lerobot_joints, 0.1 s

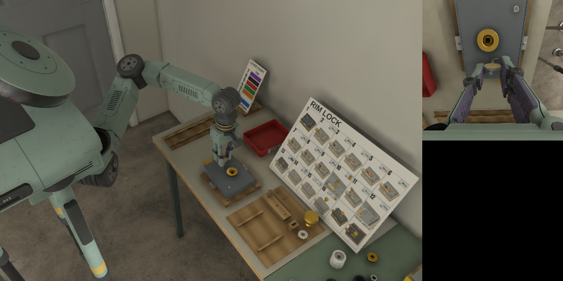R joints -42 106 79 116 69 93 20, 616 -136 98, -3 0 -100, -99 11 3, 26. Torso joints 546. Base. Camera 21 -814 1106, 43 55 -72, 77 -63 -1
{"j1.pos": -42.0, "j2.pos": 105.7, "j3.pos": 79.3, "j4.pos": 116.3, "j5.pos": 69.4, "j6.pos": 92.7, "j7.pos": 19.9, "grip.pos": 22, "t1.pos": 545.8, "forward.pos": 0.0, "left.pos": 0.0, "turn_left.pos": 0.0}

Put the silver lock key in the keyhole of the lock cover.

{"j1.pos": -42.0, "j2.pos": 105.4, "j3.pos": 79.7, "j4.pos": 116.5, "j5.pos": 69.8, "j6.pos": 92.4, "j7.pos": 19.9, "grip.pos": 17, "t1.pos": 545.8, "forward.pos": 0.1, "left.pos": 0.0, "turn_left.pos": 0.0}
